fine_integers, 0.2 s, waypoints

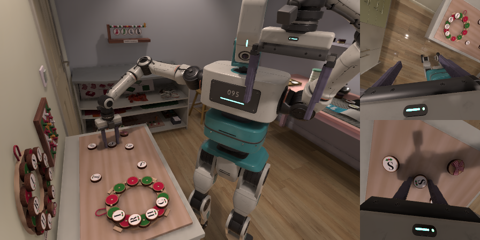R 320 -588 28, 0 0 -100, -95 31 0, 56. L 395 195 536, 0 0 -100, 0 -100 0, 128. Base. Camera 905 262 745, -72 -49 -49, -57 82 4
31952,-58825,2815,-18400,25458,-67,5599,39503,19486,53595,31404,18,9,12800,0,0,0

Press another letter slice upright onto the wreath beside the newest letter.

31938,-58828,2841,-18383,25467,-98,3819,39508,19485,53589,31404,18,7,12800,-15,-7,0
